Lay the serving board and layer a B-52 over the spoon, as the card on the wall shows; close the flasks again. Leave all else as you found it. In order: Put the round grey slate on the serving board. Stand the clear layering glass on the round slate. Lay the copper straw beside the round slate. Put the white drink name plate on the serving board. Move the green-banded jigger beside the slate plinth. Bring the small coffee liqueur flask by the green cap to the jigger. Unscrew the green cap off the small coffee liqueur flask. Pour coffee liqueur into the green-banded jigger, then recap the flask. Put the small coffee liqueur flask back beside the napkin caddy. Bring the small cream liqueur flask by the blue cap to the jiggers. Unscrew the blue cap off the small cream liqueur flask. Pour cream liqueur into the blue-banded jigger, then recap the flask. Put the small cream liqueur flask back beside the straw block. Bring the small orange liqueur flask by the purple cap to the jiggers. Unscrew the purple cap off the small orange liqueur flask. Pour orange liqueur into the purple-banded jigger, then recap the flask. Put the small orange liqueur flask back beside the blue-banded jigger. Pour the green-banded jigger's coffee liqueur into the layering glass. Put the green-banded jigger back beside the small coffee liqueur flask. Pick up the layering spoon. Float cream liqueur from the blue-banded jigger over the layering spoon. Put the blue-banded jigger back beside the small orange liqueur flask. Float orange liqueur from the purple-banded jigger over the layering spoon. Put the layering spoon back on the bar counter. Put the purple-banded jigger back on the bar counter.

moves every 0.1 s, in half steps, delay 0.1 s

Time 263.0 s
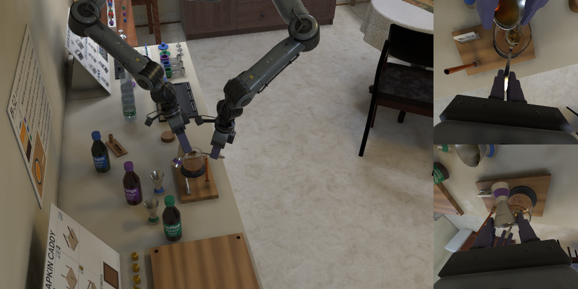C539 R465781596533590470482537591047e385676641 L489789596474596506523500597011e564684621

hold
hold
R499500498
R499500498498500501500
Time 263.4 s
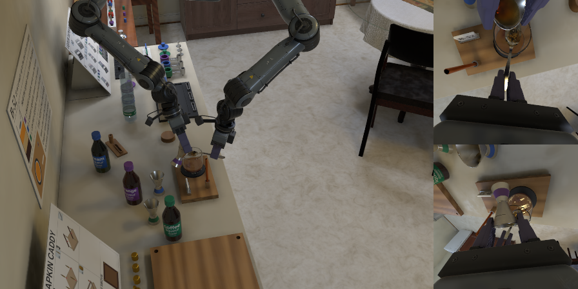C539 R465781596532590470482537591047e385676640 L489789596474596506523500597011e564684621

R500500500
hold
R500500500498500501500
hold
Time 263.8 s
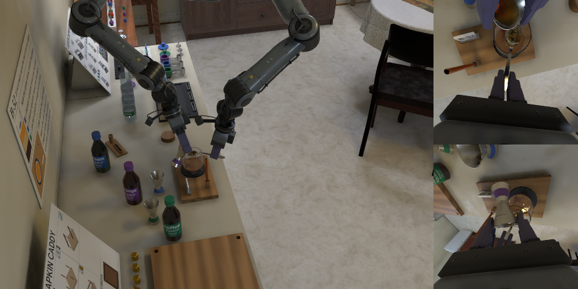C539 R465781596531590469481537591047e385676640 L489789596474596506523500597011e564684621

hold
hold
R500500500
hold
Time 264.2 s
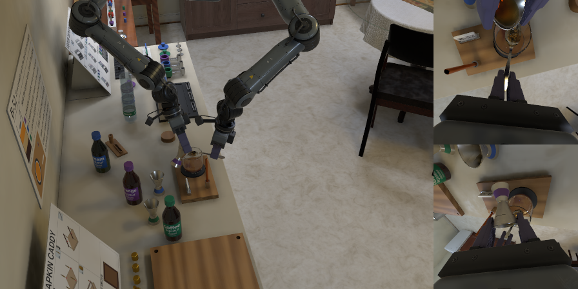C539 R465781596531590469481538591047e385676640 L489789596474596506523500597011e564684621

hold
R500500500
R500500500499500503500
R502502499
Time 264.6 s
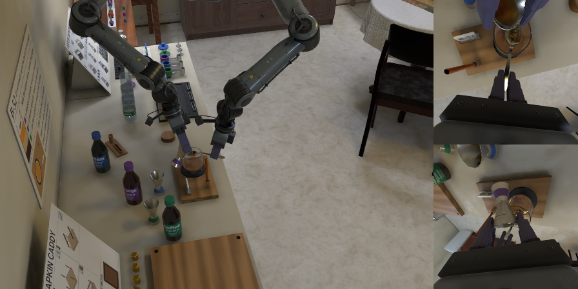C539 R465781596531590469481538591047e386676640 L489789596474596506523500597011e564684621

hold
hold
R500500500498500501500
hold
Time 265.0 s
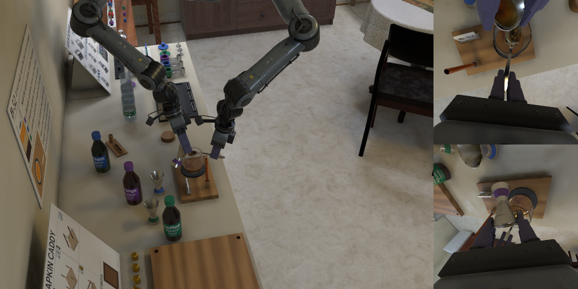C539 R465782596530590469481538590047e386676640 L489789596474596506523500597011e564684621

R503500501498500501500
hold
R500500500
R498500501498500501500
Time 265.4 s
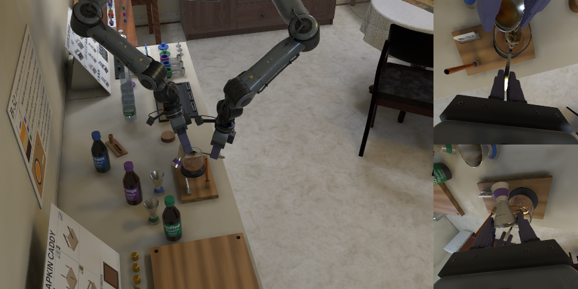C539 R466782596529590468480539590047e387676640 L489789596474596506523500597011e564684621

hold
R500500500
R499500498499500503500
hold
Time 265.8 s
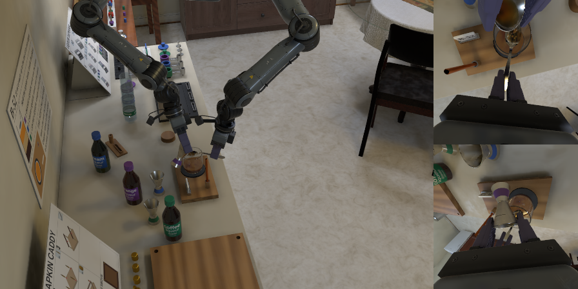C539 R465782596529590467480539590047e387676640 L489789596474596506523500597011e564684621

hold
R500500500
R500500500498500501500
hold
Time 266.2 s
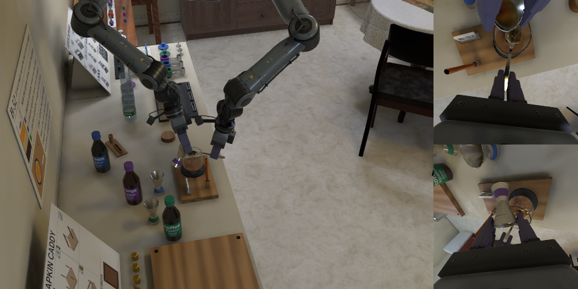C539 R466782596528590467480540590047e387676640 L489789596474596506523500597011e564684621

hold
R500500500498500501500
hold
hold
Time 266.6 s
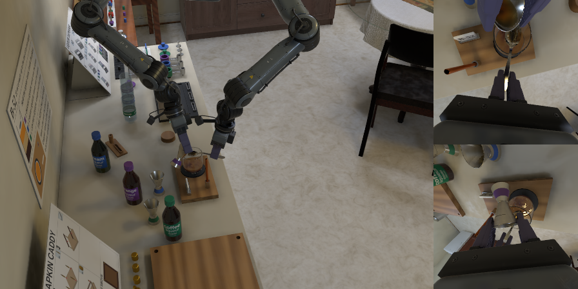C539 R466782596527590465479540589047e387676640 L489789596474596506523500597011e564684621

hold
R500500500499500503500
hold
R500500500
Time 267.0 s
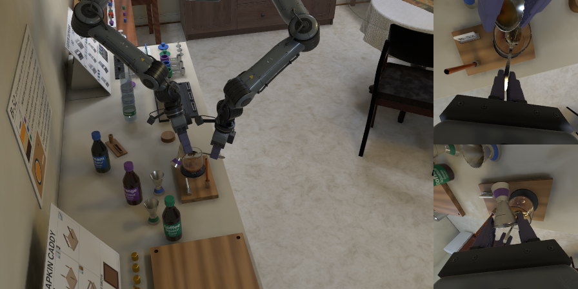C539 R466782596526590465479541589047e388676640 L489789596474596506523500597011e564684621

R498502501498500501500
hold
R500500500
R500500500498500501500
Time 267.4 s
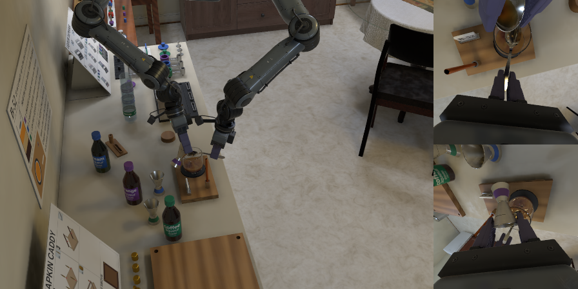C539 R465782596526590464479541589047e388676640 L489789596474596506523500597011e564684621

hold
hold
R500500500499500503500
hold
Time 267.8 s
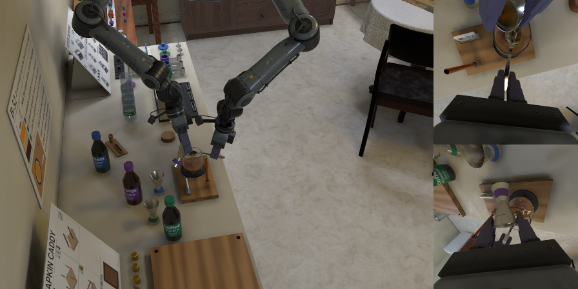C539 R465782596525590464478542588047e388676640 L489789596474596506523500597011e564684621

hold
hold
R499500498498500501500
hold
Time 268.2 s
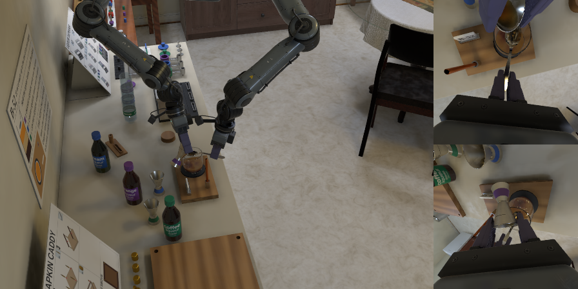C539 R465782596524590463478542588047e389676640 L489789596474596506523500597011e564684621

hold
hold
R501500502498500501500
hold
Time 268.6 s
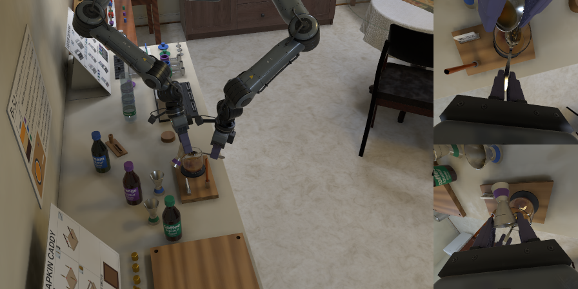C539 R465782596524590463478542588047e389676640 L489789596474596506523500597011e564684621

hold
hold
R500500500499500503500
Re507494496
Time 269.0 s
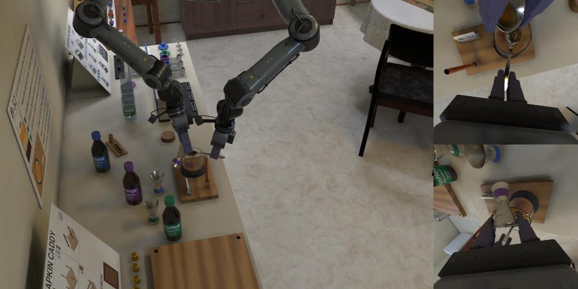C539 R465782596523590462478543588047e389676640 L489789596474596506523500597011e564684621

hold
R499498498498500501500
hold
hold
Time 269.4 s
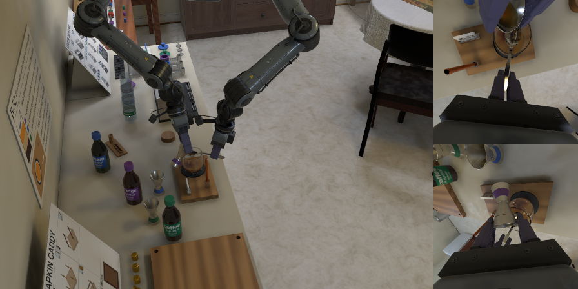C539 R465782596522590462477543587047e390676639 L489789596474596506523500597011e564684621

hold
R500500500498500501500
hold
hold
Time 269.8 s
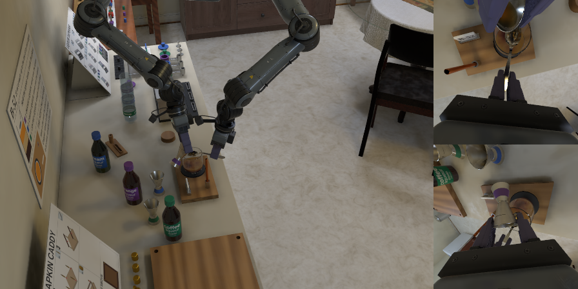C539 R465782596522589461477544587047e390676639 L489789596474596506523500597011e564684621

hold
R500500500499500503500
hold
hold
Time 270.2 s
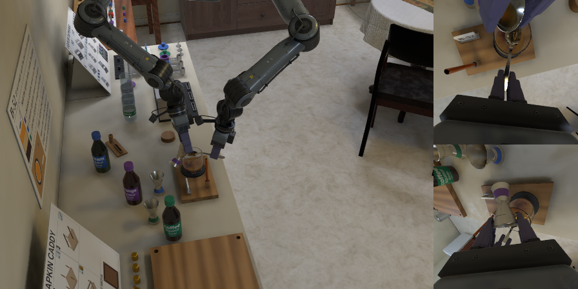C539 R465782596521590461476544587047e391676639 L489789596474596506523500597011e564684621

hold
R500500500
hold
hold
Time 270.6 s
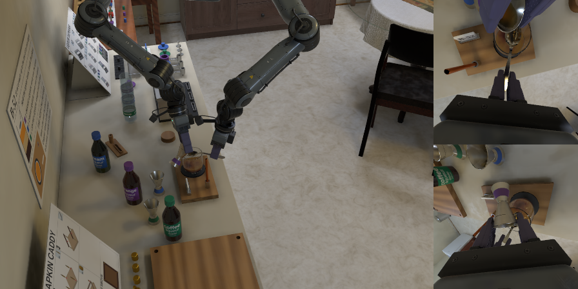C539 R465782596521590461476544587047e391676639 L489789596474596506523500597011e564684621

hold
R499500498498500501500
R501500497
hold
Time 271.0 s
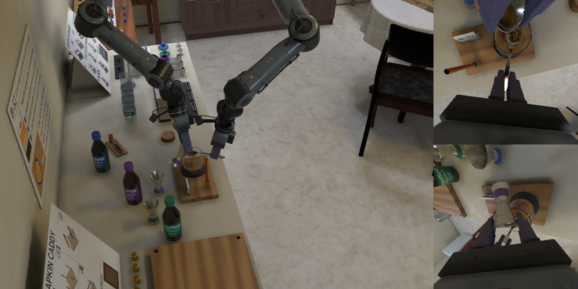C539 R465783596520589460476544587047e391676639 L489789596474596506523500597011e564684621

R500500500498500501500
hold
hold
hold
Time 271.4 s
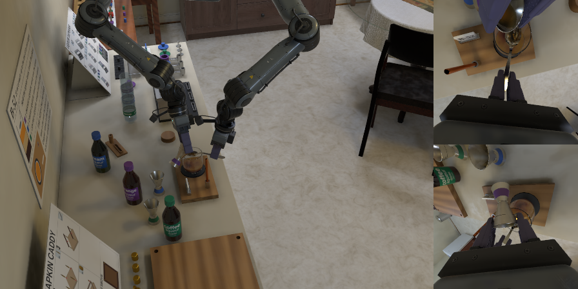C539 R465783596520589459476545586047e391676639 L489789596474596506523500597011e564684621

R500500500498500501500
hold
hold
R500500500499500503500
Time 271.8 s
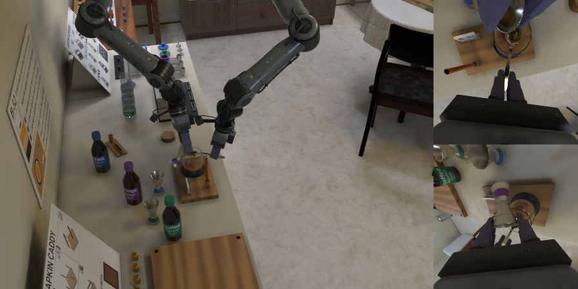C539 R465783596519589459476545586047e391676639 L489789596474596506523500597011e564684621

hold
hold
hold
R500500500498500501500
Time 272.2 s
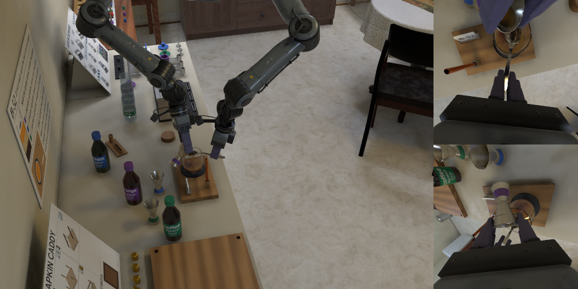C539 R465783596518589458475545586047e392676639 L489789596474596506523500597011e564684621

hold
hold
hold
R500500500498500501500
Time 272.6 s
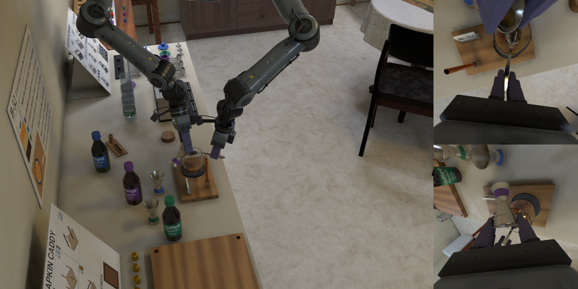C539 R466783596518589458475546585047e392676639 L489789596474596506523500597011e564684621

hold
hold
R500500500499500503500
hold
